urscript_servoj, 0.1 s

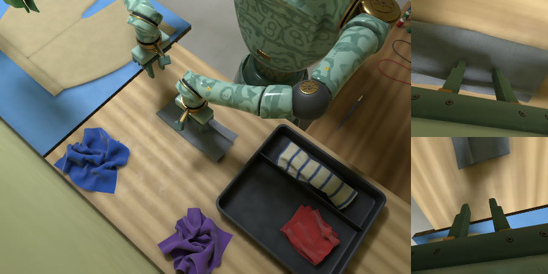R joints 101 47 -86 112 125 -111 14, 489 -195 102, 1 2 -100, 100 -4 0, 34. L joints 106 6 -108 82 120 -87 99, 522 -6 21, -1 1 -100, -2 -100 -1, 48. Torso joints 215. Base. Camera 856 304 933, -32 -26 -91, -65 76 1
servoj([1.7602, 0.8151, -1.5094, 1.9583, 2.1748, -1.9328, 0.2400]) # right
rq_move(176) # right
servoj([1.8516, 0.1104, -1.8916, 1.4252, 2.1016, -1.5171, 1.7214]) # left
rq_move(145) # left
set_torso([0.215])
set_base([0.000, 0.000, 0.0000])

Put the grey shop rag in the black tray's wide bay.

servoj([1.7598, 0.8174, -1.5092, 1.9563, 2.1753, -1.9345, 0.2362]) # right
servoj([1.8503, 0.1078, -1.8955, 1.4253, 2.0944, -1.5118, 1.7340]) # left
set_base([0.000, 0.000, 0.0001])
